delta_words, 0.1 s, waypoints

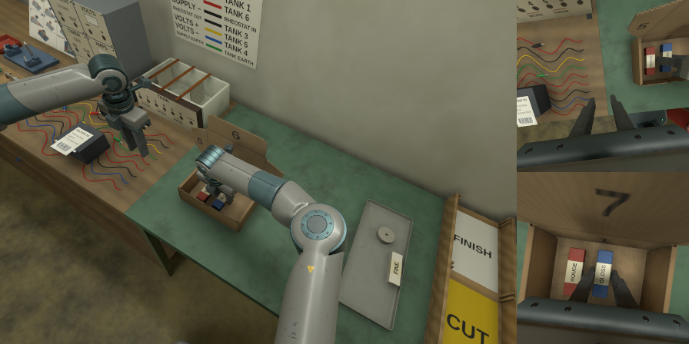R -40 808 488, 10 98 18, 87 0 -50, 40. L -304 644 544, 0 100 1, 88 0 -47, 36. Base. Camera 1687, 8 80 60, 100 -10 0

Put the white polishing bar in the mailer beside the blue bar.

R right 1 up 69 tipaway 0 close 1 L right 0 tipaway 0 B500500500
